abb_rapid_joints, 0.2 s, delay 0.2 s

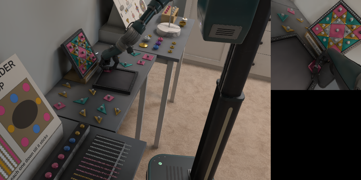R joints 43 61 -90 101 6 -33 77, 472 -225 814, 5 2 -100, 98 19 5, 2, tips 17 34 106, 18 57 108, 6 45 65, -10 42 58, -22 41 52. Torso joints 827. Base. Camera 333 1042 1640, -1 -80 -60, -100 -5 8
MoveAbsJ [42.8,60.6,-89.8,101.0,6.1,-33.3,76.7], vmax, fine, tool0;
g_MoveTo 2.1;
Set_thumb [17.3,34.0,106.1];
Set_index [18.4,57.4,107.8];
Set_middle [6.3,44.9,64.8];
Set_ring [-9.6,41.8,57.9];
Set_little [-21.7,41.0,52.3];
Set_torso [826.9];
Set_base [0.0,0.0,0.0];

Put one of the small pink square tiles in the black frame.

MoveAbsJ [42.9,60.7,-89.8,101.2,6.3,-33.4,76.5], vmax, fine, tool0;
g_MoveTo 3.7;
Set_thumb [17.5,32.4,106.2];
Set_index [18.4,58.9,107.8];
Set_ring [-9.7,41.9,57.8];
Set_little [-21.3,40.8,52.5];
Set_base [-0.2,0.3,0.0];
